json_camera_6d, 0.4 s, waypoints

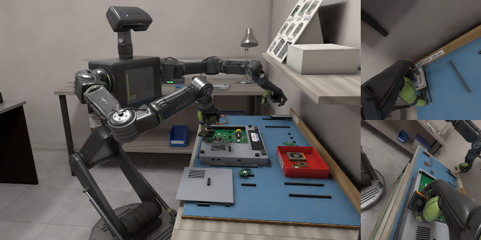R 103 46 1171, 4 96 28, 34 -28 90, 34, tips 15 14 124, 15 81 125, 6 45 63, -10 43 56, -22 42 51. L 464 -63 1458, 3 95 31, -100 4 -1, 27, tips 16 -17 107, 17 -76 108, 6 -43 74, -10 -40 66, -21 -39 59. Base. Camera 485, -3 -95 -31
{"right": {"position": [0.103, 0.046, 1.171], "rotation": [-0.941, -0.056, 0.333, 0.335, -0.279, 0.900], "gripper": 0.034, "thumb": [0.015, 0.014, 0.124], "index": [0.015, 0.081, 0.125], "middle": [0.006, 0.045, 0.063], "ring": [-0.010, 0.043, 0.056], "little": [-0.022, 0.042, 0.051]}, "left": {"position": [0.464, -0.063, 1.458], "rotation": [0.019, 0.308, -0.951, -0.999, 0.036, -0.008], "gripper": 0.027, "thumb": [0.016, -0.017, 0.107], "index": [0.017, -0.076, 0.108], "middle": [0.006, -0.043, 0.074], "ring": [-0.010, -0.040, 0.066], "little": [-0.021, -0.039, 0.059]}, "base": [0.000, 0.000, 0.000]}

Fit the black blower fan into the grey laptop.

{"right": {"position": [0.154, 0.022, 1.247], "rotation": [-0.983, -0.001, 0.185, 0.178, -0.276, 0.944], "gripper": 0.018, "thumb": [0.016, 0.036, 0.120], "index": [0.017, 0.058, 0.121], "middle": [0.006, 0.045, 0.063], "ring": [-0.010, 0.043, 0.055], "little": [-0.022, 0.042, 0.050]}, "left": {"position": [0.464, -0.063, 1.458], "rotation": [0.019, 0.308, -0.951, -0.999, 0.036, -0.008], "gripper": 0.027, "thumb": [0.016, -0.017, 0.107], "index": [0.017, -0.076, 0.108], "middle": [0.006, -0.044, 0.074], "ring": [-0.010, -0.041, 0.066], "little": [-0.022, -0.039, 0.059]}, "base": [0.000, 0.000, 0.000]}
